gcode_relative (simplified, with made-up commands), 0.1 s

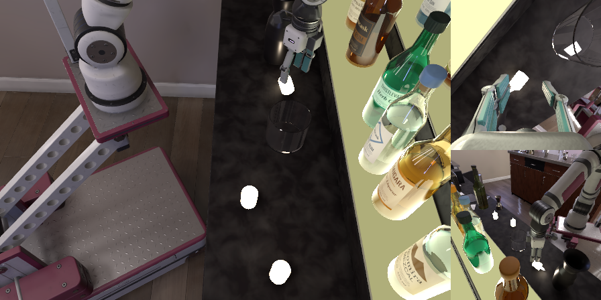R 678 -236 105, -1 0 -100, -96 -28 1, 63. Camera 177 -759 777, 27 48 -83, 88 -48 1

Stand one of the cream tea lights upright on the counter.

G91 G1 X0.8 Y2.4 Z-5.9 A0.0 B0.1 C-4.2 S63.4
